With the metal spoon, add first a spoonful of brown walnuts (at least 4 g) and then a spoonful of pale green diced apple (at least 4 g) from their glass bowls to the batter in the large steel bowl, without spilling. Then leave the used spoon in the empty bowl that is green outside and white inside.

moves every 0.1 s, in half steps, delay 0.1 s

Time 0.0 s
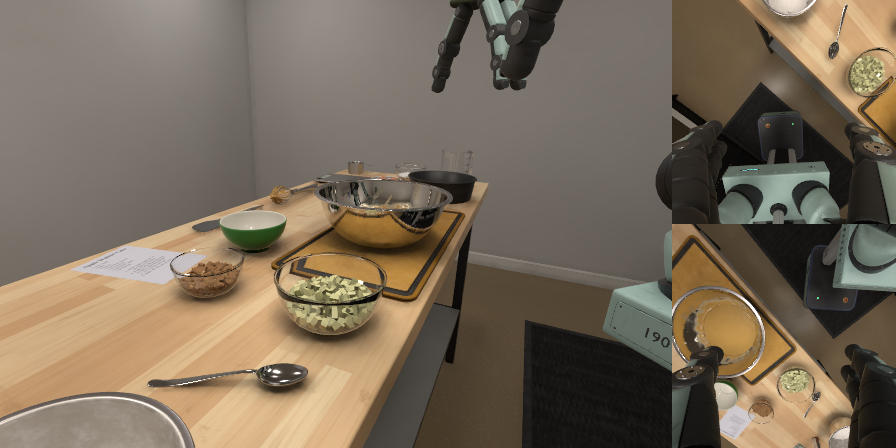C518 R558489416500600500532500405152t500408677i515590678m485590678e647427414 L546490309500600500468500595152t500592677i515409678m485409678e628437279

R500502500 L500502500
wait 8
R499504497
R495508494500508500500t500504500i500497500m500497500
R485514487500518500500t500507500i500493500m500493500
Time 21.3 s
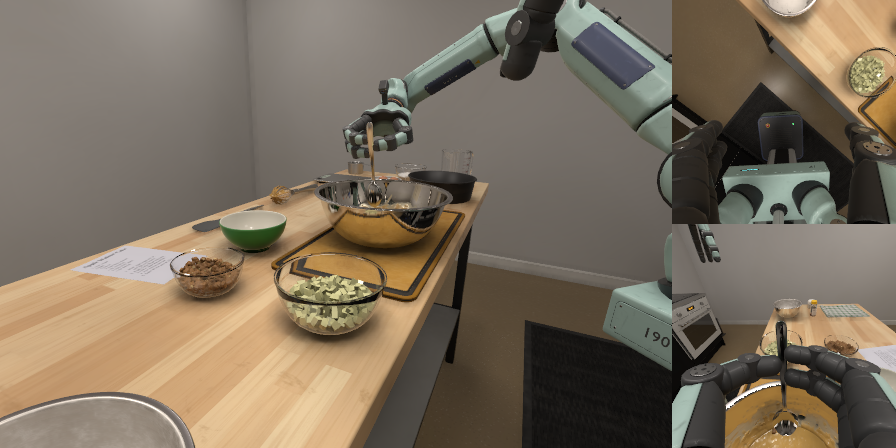C518 R518518434468538413408510539002t500486658i515509660m485511659e609454449 L546490309500600500468500595152t500592677i515409678m485409678e628437279

R460470400511506495500
R461488398512506494500
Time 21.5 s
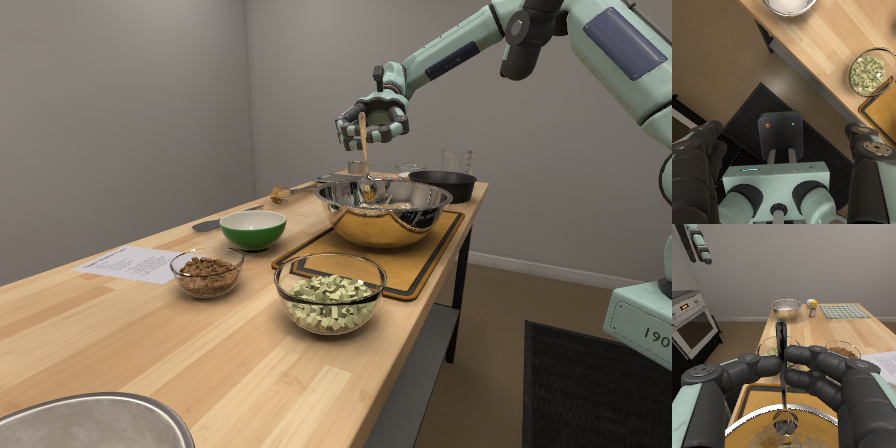C518 R513513424467542416409510541002t500486658i515509660m485511659e609449443 L546490309500600500468500595152t500592677i515409678m485409678e628437279

R459504397513506495500
R459518397513506495500
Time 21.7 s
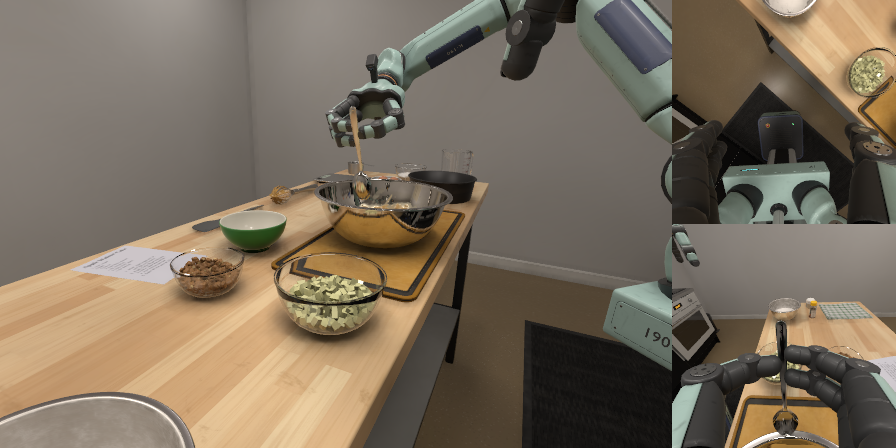C518 R509513413466547418410511543002t500486658i515509660m485511659e608446439 L546490309500600500468500595152t500592677i515409678m485409678e628437279

R459526397513506495500
R459532397513506495500
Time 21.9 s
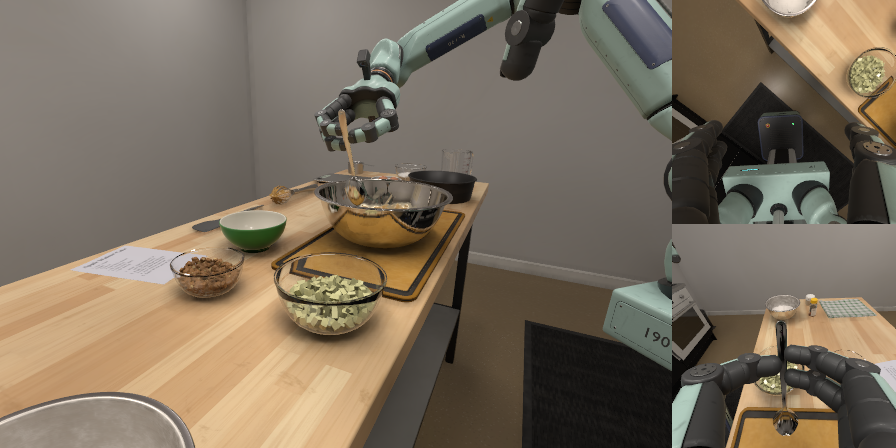C518 R505515402466551421411510545002t500486658i515509660m485511659e606445435 L546490309500600500468500595152t500592677i515409678m485409678e628437279

R459532397513506495500
R462532396513506495500
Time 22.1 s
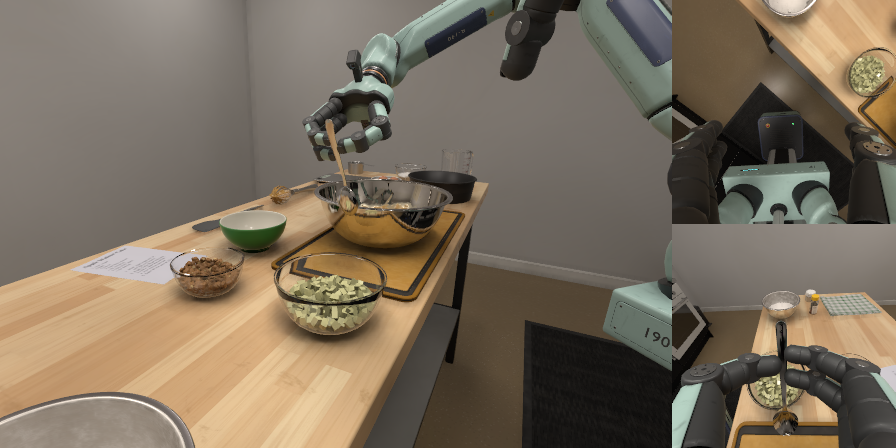C518 R500518391466555424412510547002t500486658i515509660m485511659e604444433 L546490309500600500468500595152t500592677i515409678m485409678e628437279

R462532396513506495500
R462532396513506495500
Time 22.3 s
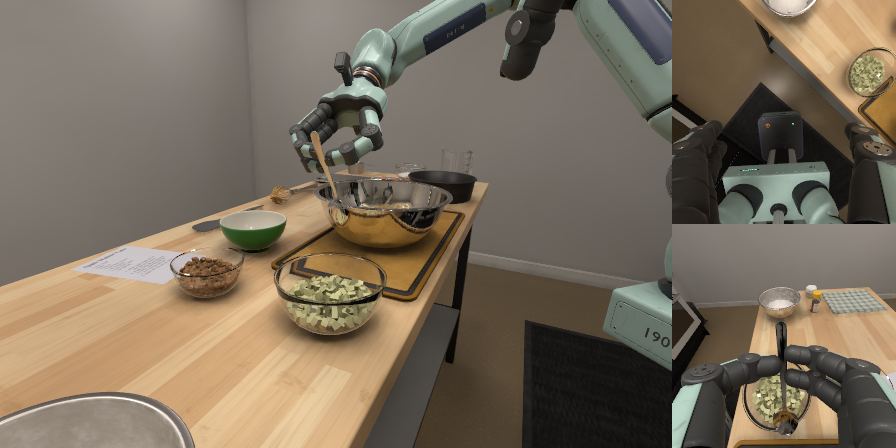C518 R496521380465559427414510549002t500486658i515509660m485511659e600445430 L546490309500600500468500595152t500592677i515409678m485409678e628437279

R462532396512508494500
R463530402512506494500
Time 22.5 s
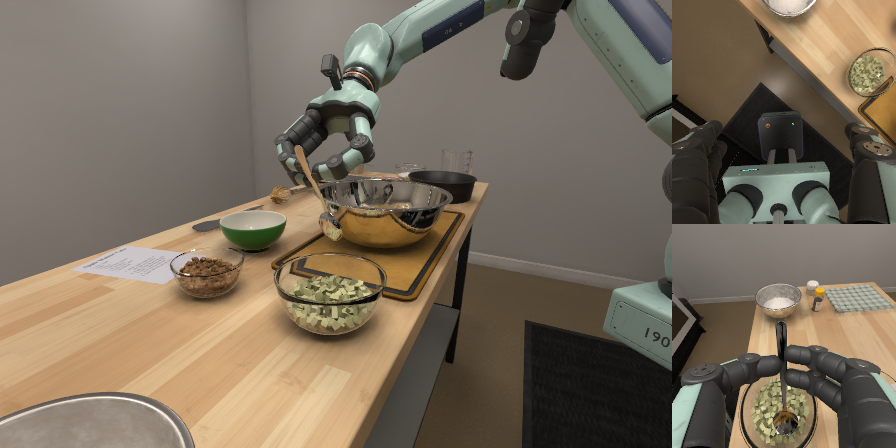C518 R492524370466563431415510551002t500486658i515509660m485512659e595446427 L546490309500600500468500595152t500592677i515409678m485409678e628437279

R468526412512506494500
R477520438509504497500
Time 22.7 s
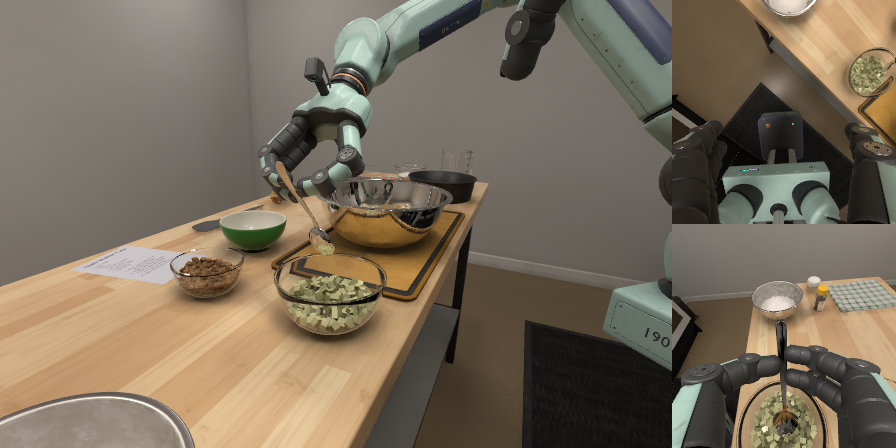C518 R488527360466567434416510553002t500486658i515509660m485512659e590447423 L546490309500600500468500595152t500592677i515409678m485409678e628437279

R486512461506502499500
R494506484503502499500
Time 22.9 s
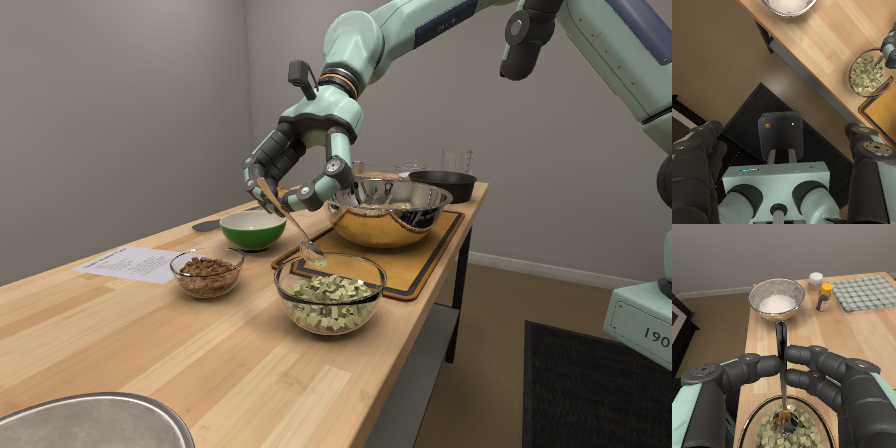C518 R486529354466569436417509555002t500486658i515509660m485512659e588447420 L546490309500600500468500595152t500592677i515409678m485409678e628437279

hold
hold
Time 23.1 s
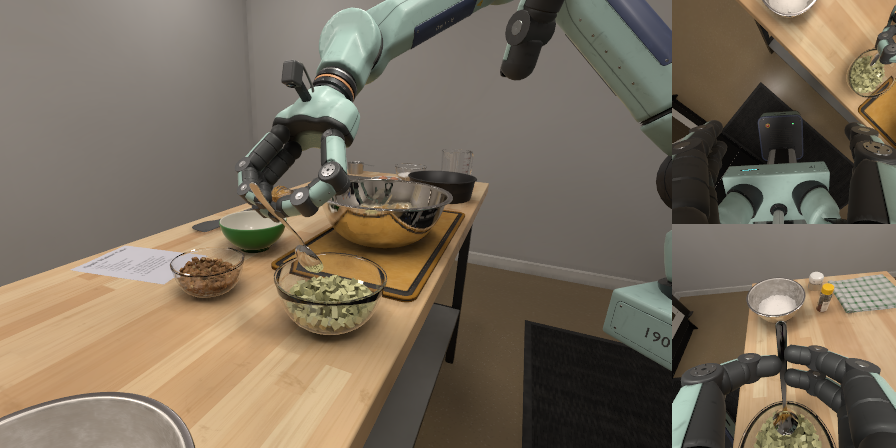C518 R485529352466570437417509555002t500486658i515509660m485512659e588447420 L546490309500600500468500595152t500592677i515409678m485409678e628437279

hold
R502514501498498499500
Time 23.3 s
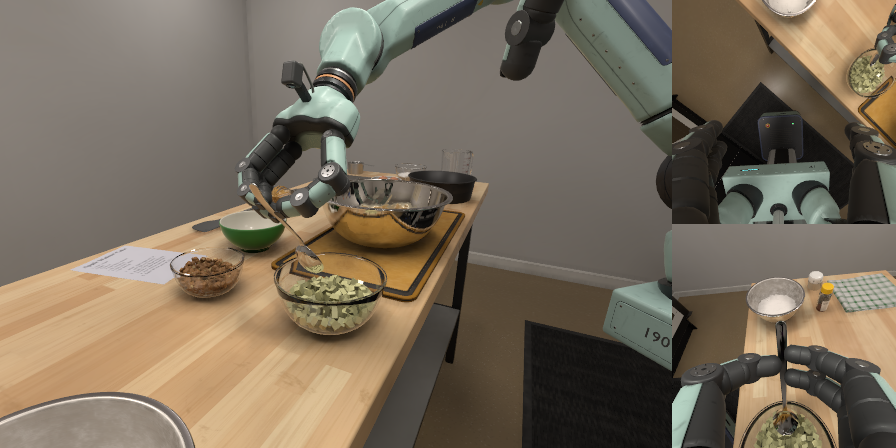C518 R485529352466570437417509555002t500486658i515509660m485512659e588447420 L546490309500600500468500595152t500592677i515409678m485409678e628437279

R502528501497494498500e487520515
R502546504495490497500
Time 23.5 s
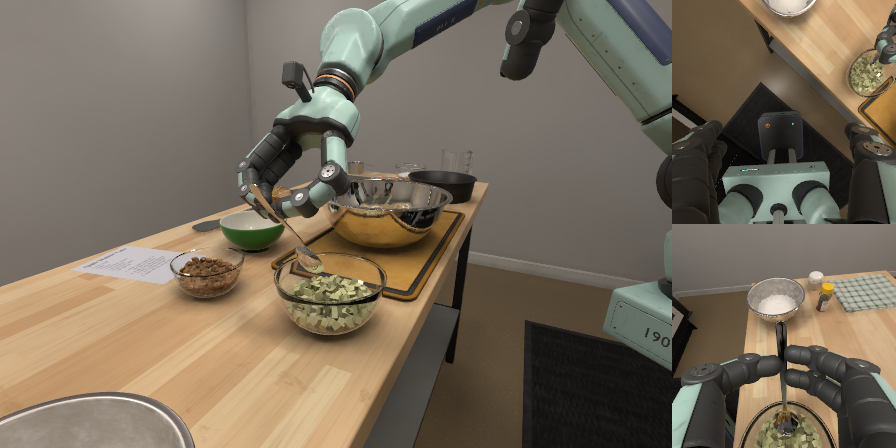C518 R486531352467570436417510554002t500486658i515509660m485512659e586449421 L546490309500600500468500595152t500592677i515409678m485409678e628437279

R501554506496490495500
R502552504502492494500
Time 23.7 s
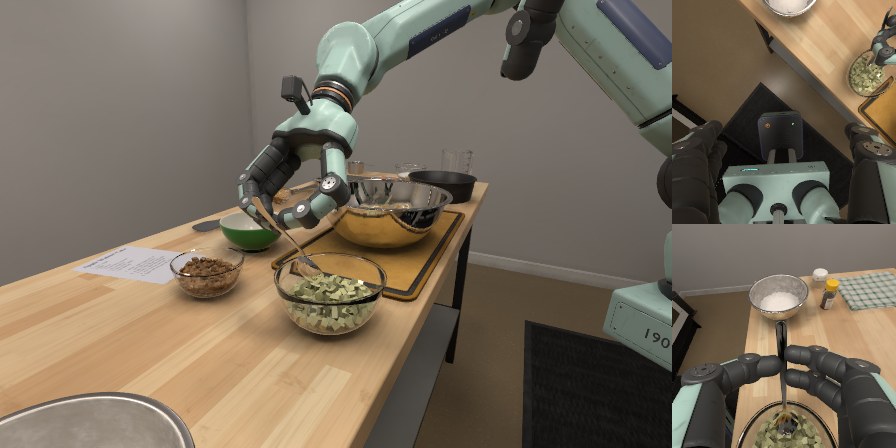C518 R486536353470569434415512551002t500486658i515509660m485512659e583453423 L546490309500600500468500595152t500592677i515409678m485409678e628437279

R502544504506496495500
R504540505510498492500
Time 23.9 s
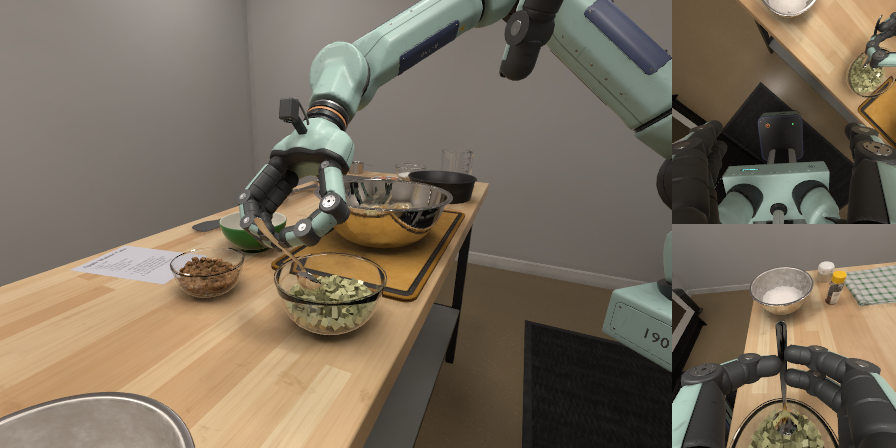C518 R486541353474570434414514549002t500486658i515509660m485512659e581455423 L546490309500600500468500595152t500592677i515409678m485409678e628437279

R504538505513500492500
R504536505516500491500
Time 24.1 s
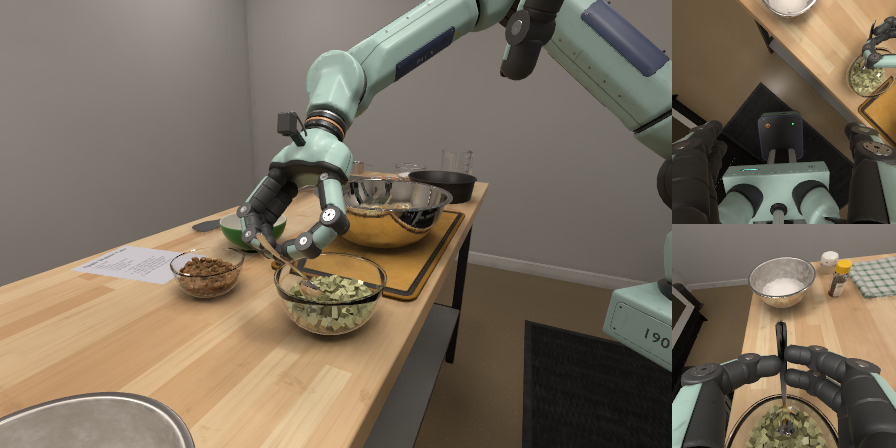C518 R487545354476573436414514549002t500486658i515509660m485512659e579456421 L546490309500600500468500595152t500592677i515409678m485409678e628437279

R505536506520500489500
R506534509521500488500
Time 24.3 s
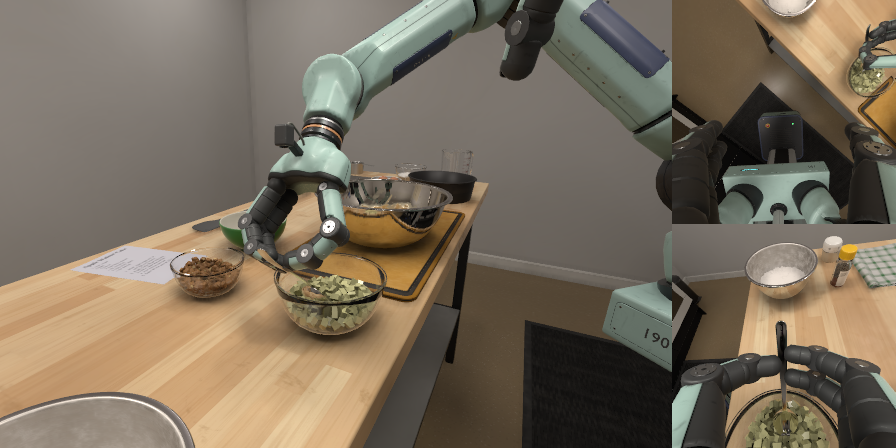C518 R487549355478578441414514550002t500486658i515509660m485511659e577456418 L546490309500600500468500595152t500592677i515409678m485409678e628437279

R506534512520500489500
R511528520518500491500
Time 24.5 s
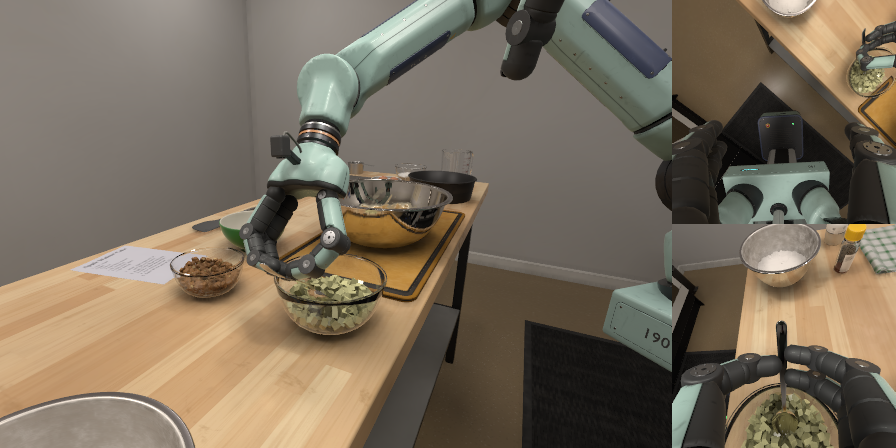C518 R488552356482583447415515551002t500486658i515509660m485511659e576456415 L546490309500600500468500595152t500592677i515409678m485409678e628437279

R515524525516500491500
R516520526517500490500
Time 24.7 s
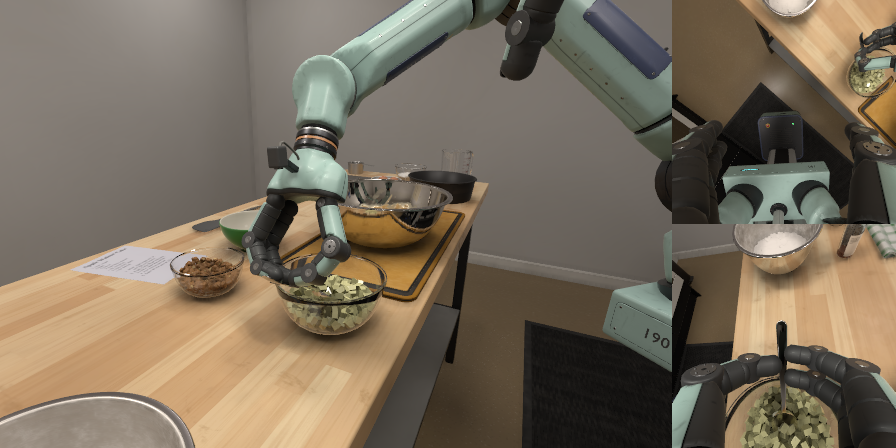C518 R489555358485586452416514552002t500486659i515510660m485511659e576455413 L546490309500600500468500595152t500592677i515409678m485409678e628437279

R513522523521500488500
R510518517525500485500
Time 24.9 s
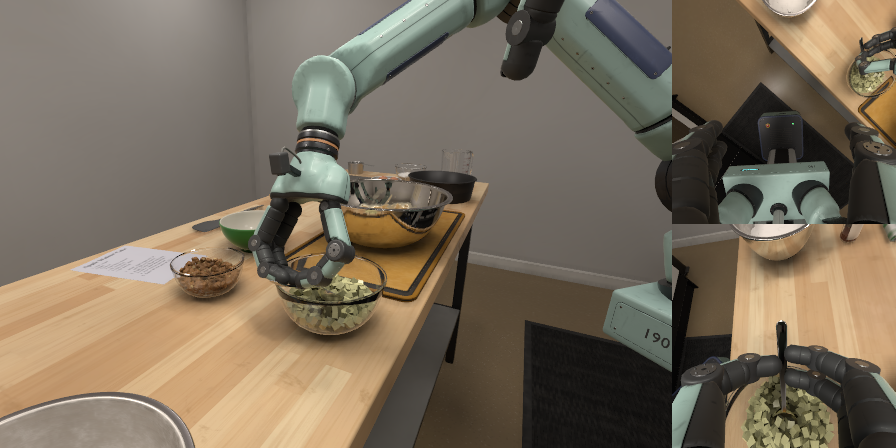C518 R491557361488590457416514553002t500486659i515509660m485511659e575455410 L546490309500600500468500595152t500592677i515409678m485409678e628437279

R508514513529500483500
R502506501532500481500
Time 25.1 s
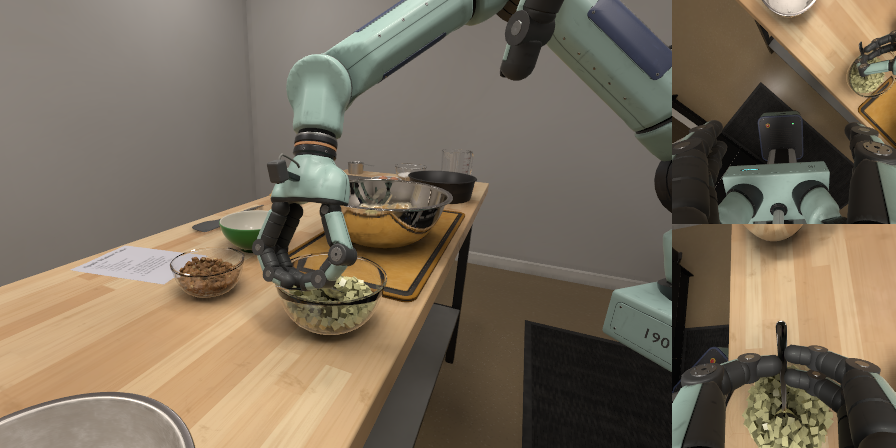C518 R492559363494594466417514554002t500486659i515509660m485512659e573455406 L546490309500600500468500595152t500592677i515409678m485409678e628437279

R495500489535500481500
R490498479535500481500
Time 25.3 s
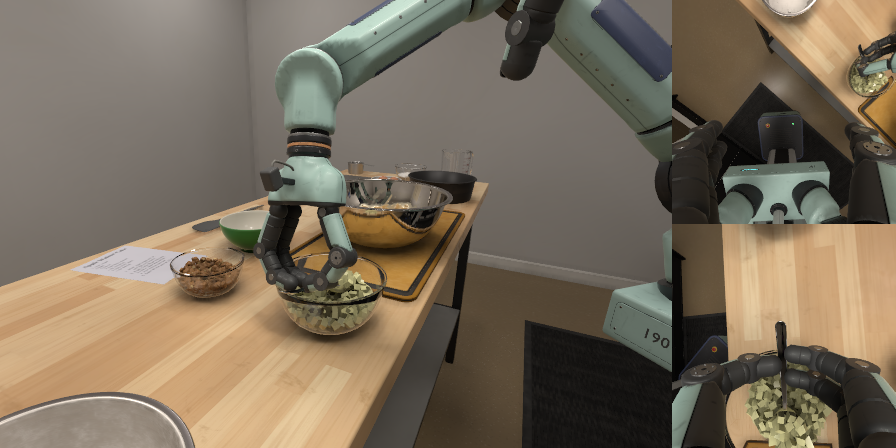C518 R492559363500597477418514556002t500486659i515509660m485512660e569457398 L546490309500600500468500595152t500592677i515409678m485409678e628437279

R485498475534500479500
R485498475534500479500
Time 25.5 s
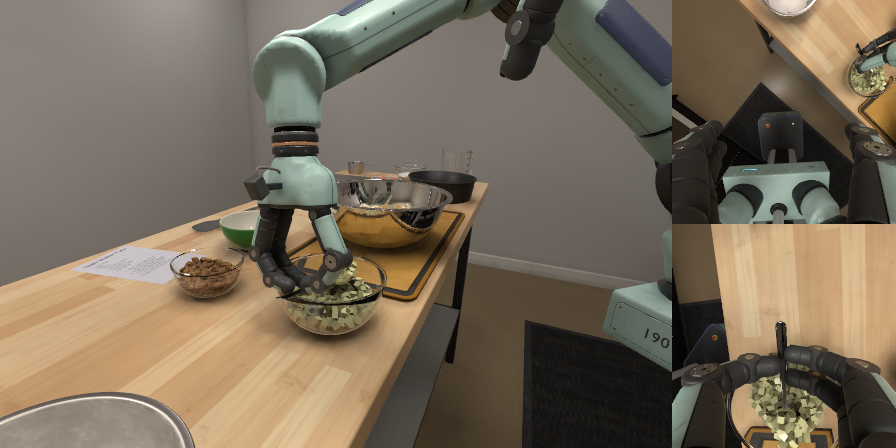C518 R491559362507599489419512557002t500486659i515509660m485512660e565461390 L546490309500600500468500595152t500592677i515409678m485409678e628437279

R489498478532500481500
R492494483527500485500
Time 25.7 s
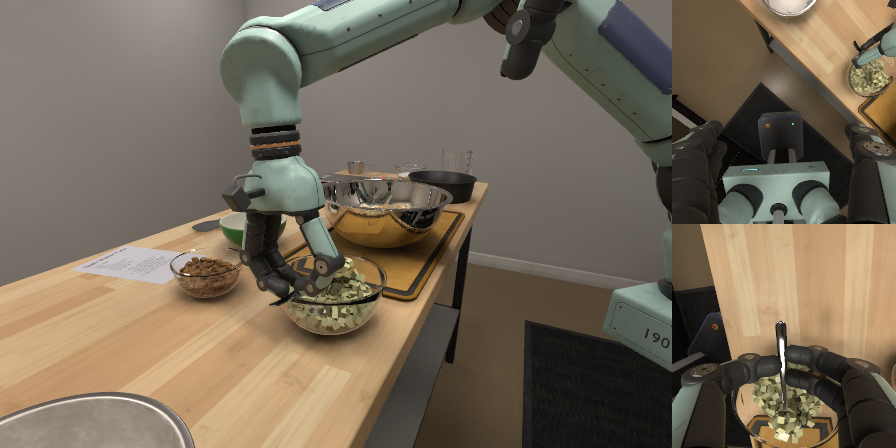C518 R490559360515599500420512559002t500486659i515509660m485512660e561467381 L546490309500600500468500595152t500592677i515409678m485409678e628437279

R495492487520500489500
hold
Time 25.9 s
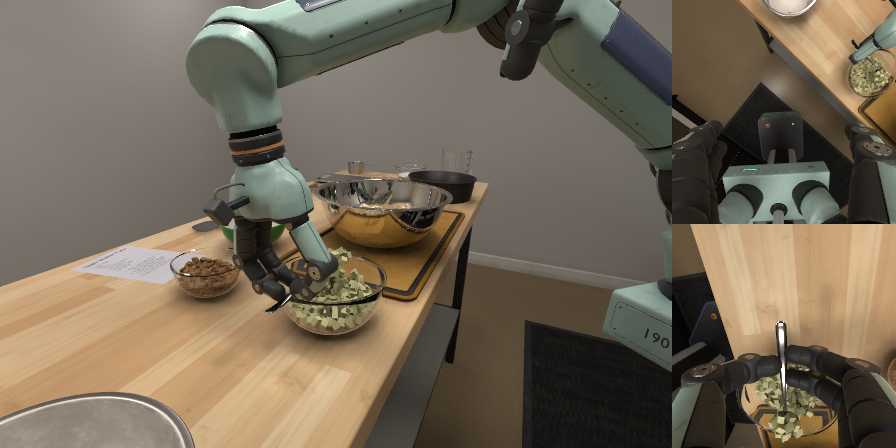C518 R489557358520598509421510560002t500486659i515509660m485512660e558472375 L546490309500600500468500595152t500592677i515409678m485409678e628437279

R499500497504498498500
hold
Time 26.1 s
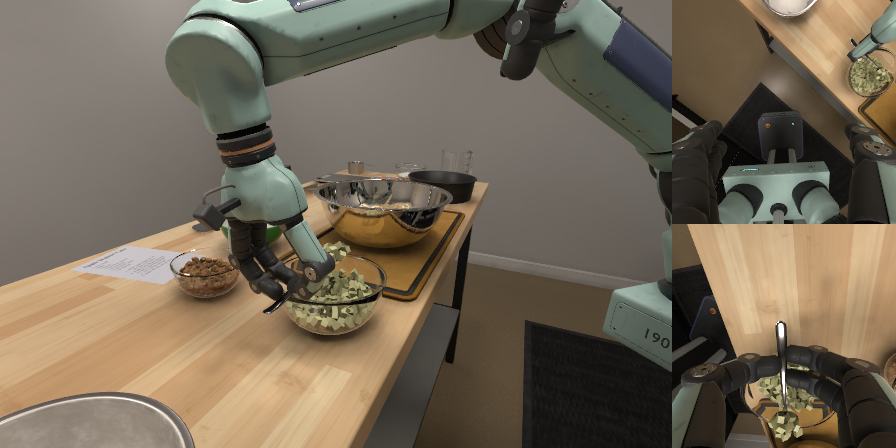C518 R489557358521597511421510560002t500486659i515509660m485512660e558473374 L546490309500600500468500595152t500592677i515409678m485409678e628437279

hold
hold
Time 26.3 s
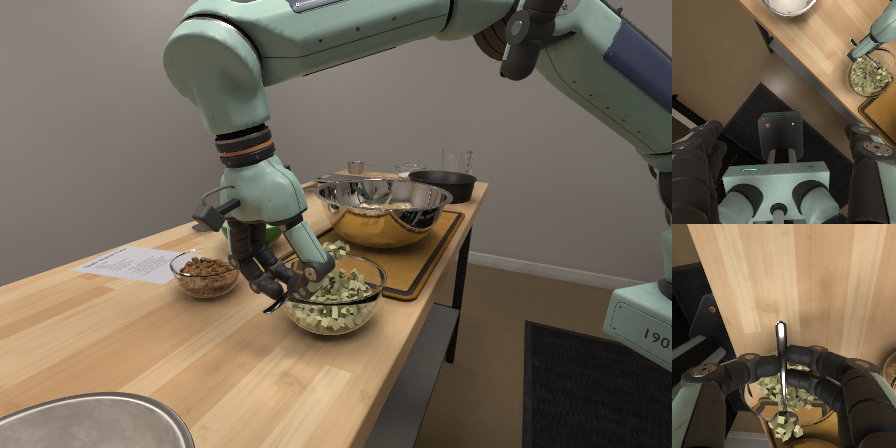C518 R489557358521597512420510560002t500486659i515509660m485512660e558473374 L546490309500600500468500595152t500592677i515409678m485409678e628437279

hold
R503498507
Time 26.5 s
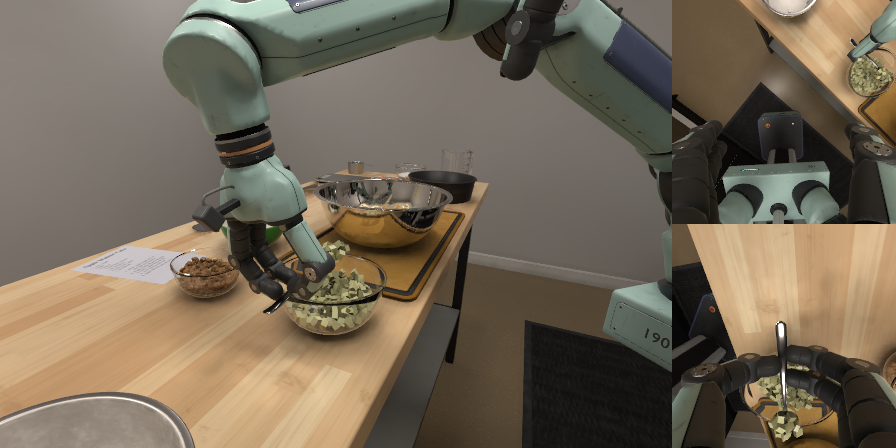C518 R489557358521597512420510560002t500486659i515509660m485512660e558473374 L546490309500600500468500595152t500592677i515409678m485409678e628437279

R504492515
R509484533
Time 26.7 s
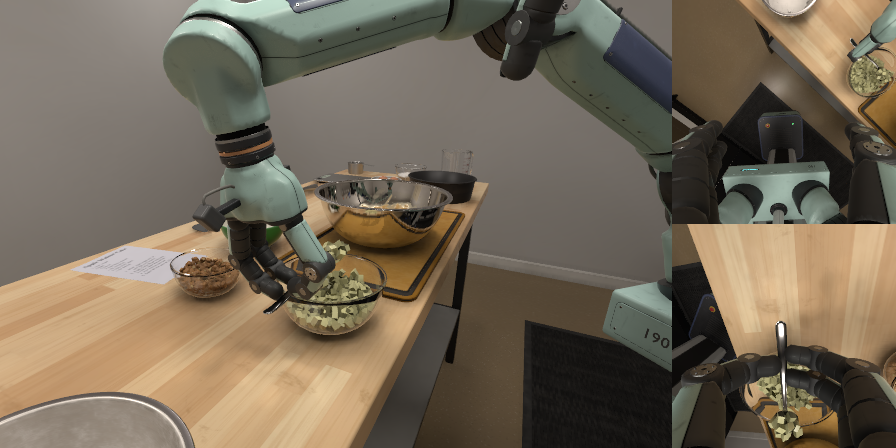C518 R489556359521597512420510560002t500486659i515509660m485512660e558472375 L546490309500600500468500595152t500592677i515409678m485409678e628437279

R514480551
R517476570
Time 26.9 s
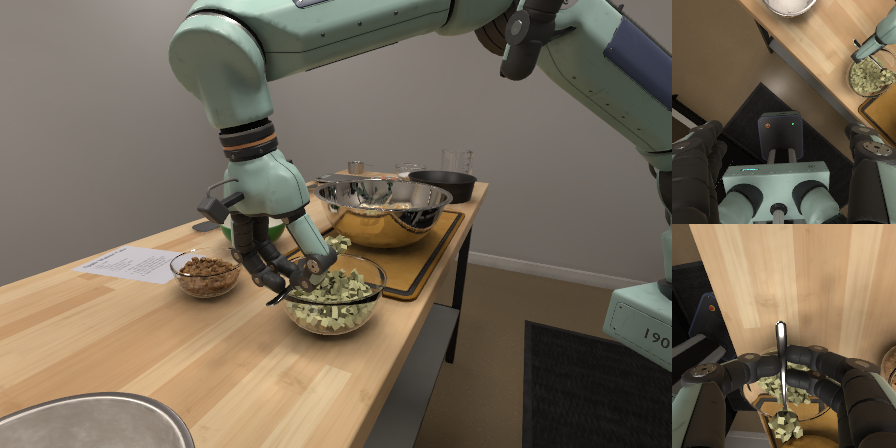C518 R490555363521597512420510560002t500486659i515509660m485512660e560468378 L546490309500600500468500595152t500592677i515409678m485409678e628437279

R520476584
R524476592498500499500
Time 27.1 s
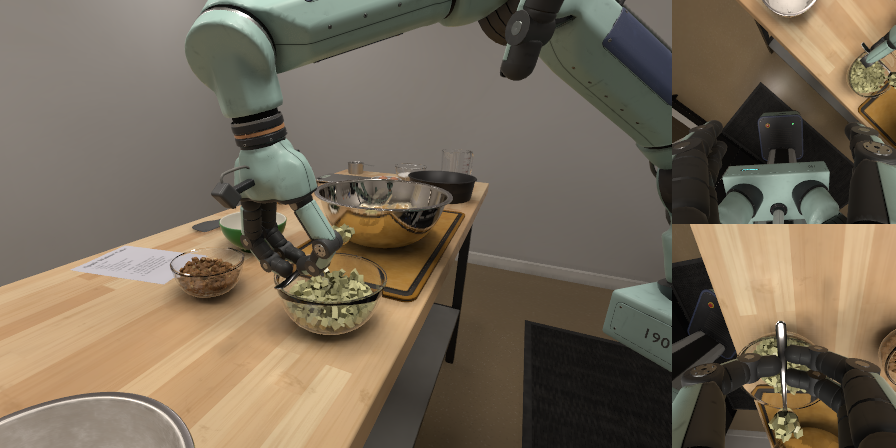C518 R492552370521597512420510560002t500486659i515509660m485512660e563464383 L546490309500600500468500595152t500592677i515409678m485409678e628437279

R524478596
R524478596
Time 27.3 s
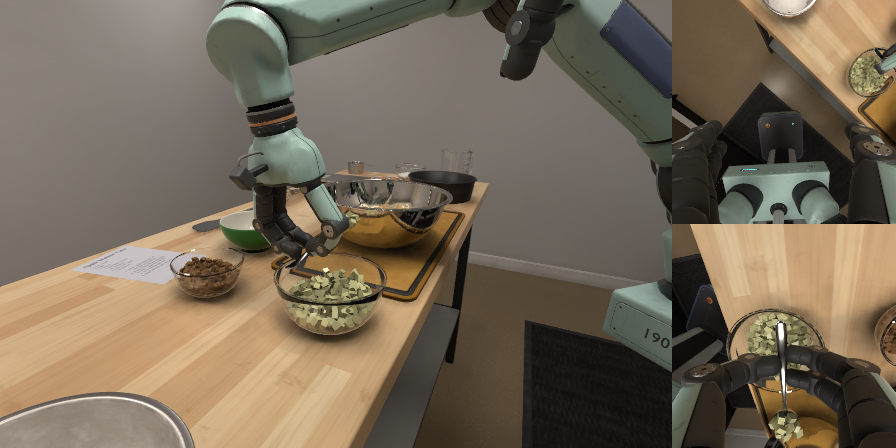C518 R495549380521597511420510560002t500486659i515509660m485512660e566460389 L546490309500600500468500595152t500592677i515409678m485409678e628437279

R522480595500500500500
R522482595
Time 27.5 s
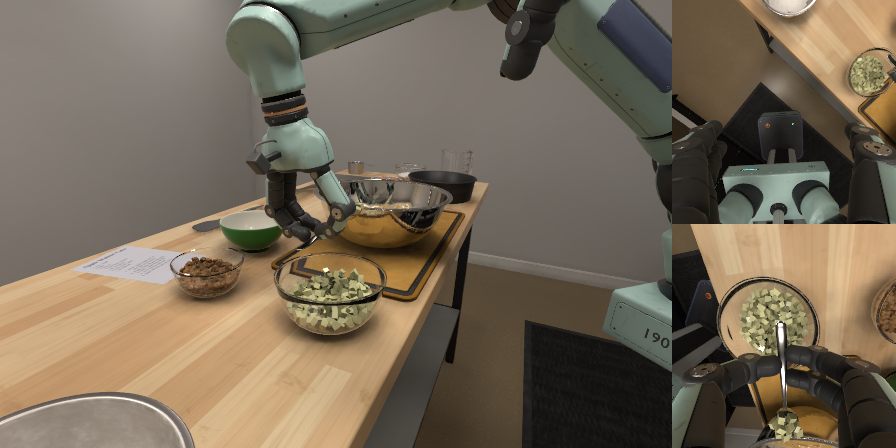C518 R497547391521597511420511560002t500486659i515509660m485512660e569457394 L546490309500600500468500595152t500592677i515409678m485409678e628437279

R524482596
R525488595500500500500
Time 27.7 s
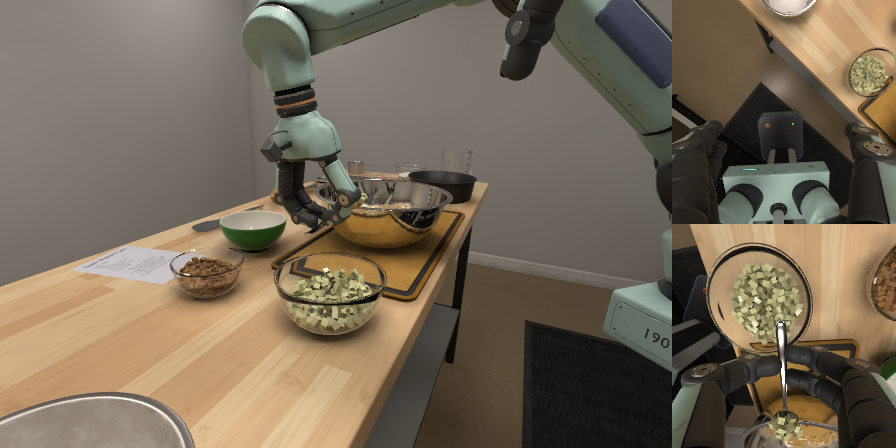C518 R499545401521597511420511559002t500486659i515509660m485512660e572455399 L546490309500600500468500595152t500592677i515409678m485409678e628437279

R524492592497500501500
R523492584492500504500
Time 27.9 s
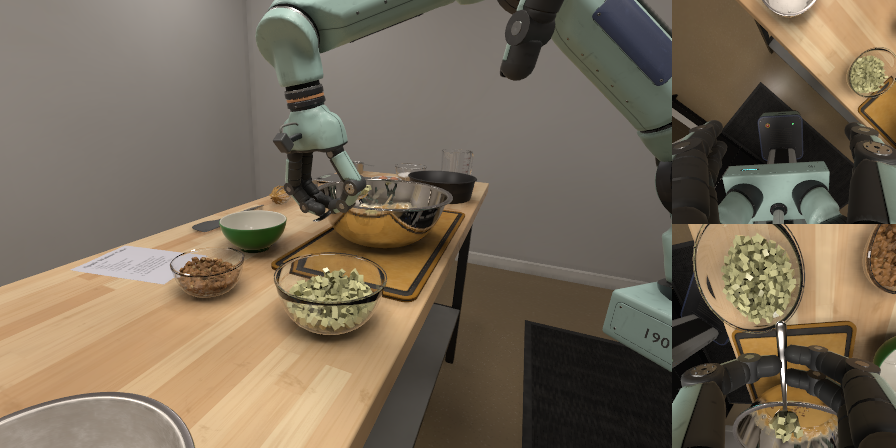C518 R502543411520597510420511559002t500486659i515509660m485512660e574453404 L546490309500600500468500595152t500592677i515409678m485409678e628437279

R524490575486500510500
R524486560477500516500
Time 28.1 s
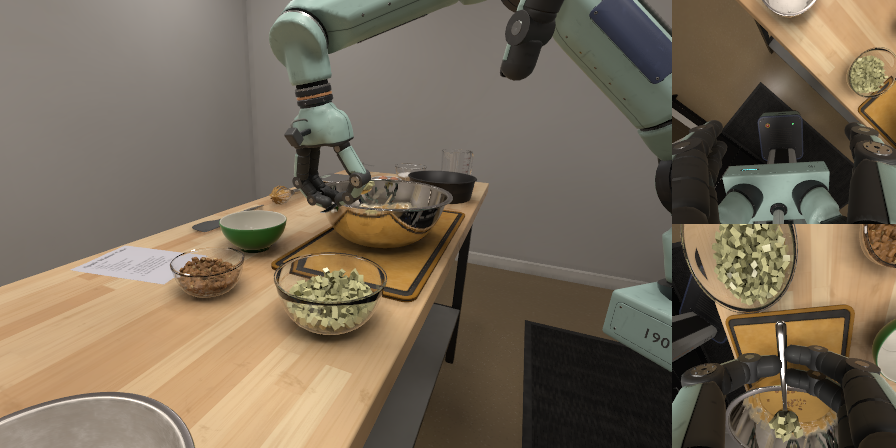C518 R504542419518598506420511559002t500486659i515509660m485512660e578451409 L546490309500600500468500595152t500592677i515409678m485409678e628437279

R526482550470500518500
R525478544461500522500
